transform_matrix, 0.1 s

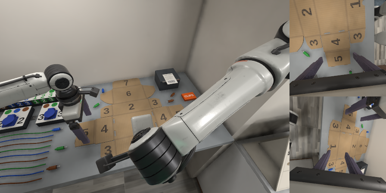R 358 10 127, 52 10 -85, 83 16 53, 60. L 457 240 51, 0 0 -100, -98 -21 0, 128. Base. Camera 151 -1 544, 70 -1 -72, -2 -100 0
right matrix: -0.193 0.835 0.515 0.358 0.981 0.164 0.103 0.010 0.001 0.525 -0.851 0.127; gripper: 0.060
left matrix: 0.214 -0.977 -0.002 0.457 -0.977 -0.214 0.003 0.240 -0.003 0.002 -1.000 0.051; gripper: 0.128
base: 0.000 0.000 0.000

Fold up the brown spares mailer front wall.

right matrix: -0.210 0.803 0.557 0.352 0.978 0.174 0.119 0.027 -0.002 0.570 -0.822 0.097; gripper: 0.061
left matrix: 0.212 -0.977 0.001 0.456 -0.977 -0.212 0.002 0.240 -0.002 -0.001 -1.000 0.052
